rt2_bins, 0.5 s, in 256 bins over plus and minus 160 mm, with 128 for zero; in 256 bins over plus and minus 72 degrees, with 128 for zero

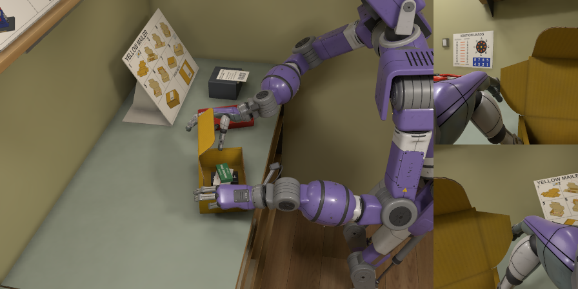R 606 -22 923, 53 57 -63, 84 -45 30, 96, tips 6 -14 121, 23 106 124, 7 106 126, -10 40 65. L 560 242 914, 63 -44 -64, -77 -44 -46, 77, tips 15 1 124, 25 -93 124, 6 -89 126, -10 -40 66. Base. Camera 419 1296 1921, 9 -79 -61, -100 -8 -4

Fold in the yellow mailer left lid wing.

0 127 128 128 128 128 128 0 133 129 130 128 128 128 128 128 128 128 128 128 128 128 128 128 128 128 70 128 122 129 127 132 129 128 128 128 128 128 128 128 128 128
